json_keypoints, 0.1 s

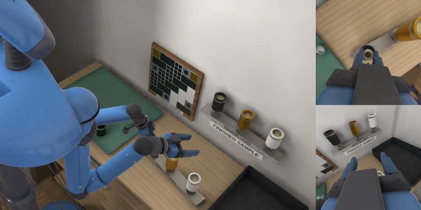R 468 -427 359, 83 -45 -32, -48 -88 0, 72. L 521 -174 115, 31 -31 -90, -71 -70 0, 30. Base. Camera -364 -881 1573, 54 42 -73, 68 -73 8
{"right": {"points": [368.0, -372.9, 396.7, 490.0, -387.0, 358.9, 445.9, -467.8, 358.7]}, "left": {"points": [484.2, -137.2, 222.7, 503.0, -192.0, 114.6, 539.0, -156.7, 114.8]}, "base": [0.0, 0.0, 0.000]}

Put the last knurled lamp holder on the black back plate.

{"right": {"points": [367.9, -372.9, 396.8, 490.0, -387.0, 359.0, 445.8, -467.8, 358.8]}, "left": {"points": [484.3, -137.2, 215.3, 507.8, -187.5, 107.3, 534.6, -161.3, 107.4]}, "base": [0.0, 0.1, 0.000]}
